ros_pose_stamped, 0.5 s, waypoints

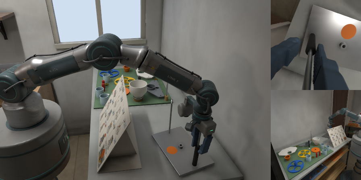R 737 -202 125, 0 2 -100, -23 97 2, 32. Base. Camera 405 -780 733, 12 86 -49, 99 -15 -1
pose: {position: {x: 0.7370, y: -0.2022, z: 0.1250}, orientation: {x: -0.116, y: 0.993, z: 0.011, w: 0.003}}
gripper: {position: 0.0320}
base: {forward: 0.0000, left: 0.0000, turn_left: 0.000}

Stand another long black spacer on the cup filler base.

pose: {position: {x: 0.7374, y: -0.2017, z: 0.1392}, orientation: {x: -0.116, y: 0.993, z: 0.011, w: 0.003}}
base: {forward: 0.0000, left: -0.0001, turn_left: 0.000}
